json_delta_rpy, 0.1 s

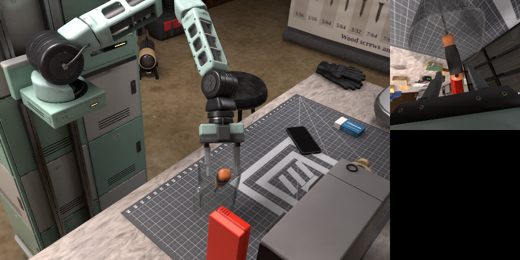R 693 37 175, 48 -44 -75, 67 74 0, 60. Camera 1117 -528 819, -55 59 -59, 72 69 2

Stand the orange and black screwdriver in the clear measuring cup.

{"arm": {"position": {"x": -0.7, "y": 0.3, "z": 1.9}}}
